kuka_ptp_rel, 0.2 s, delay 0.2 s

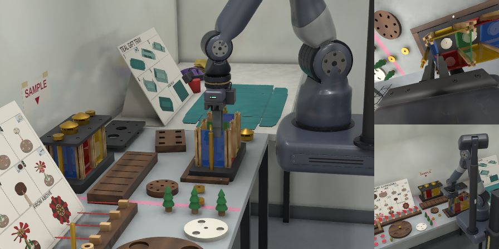R joints -23 24 122 0 35 24, 322 114 120, 0 0 -100, 0 -100 0, 13. Torso joints 536. Base. Camera 36 1616 620, 23 -93 -30, -97 -23 -3

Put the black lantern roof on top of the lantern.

PTP_REL {A1 5.15, A2 0.06, A3 -4.67, A4 -0.04, A5 4.62, A6 -5.12}
GRIP(26.9)
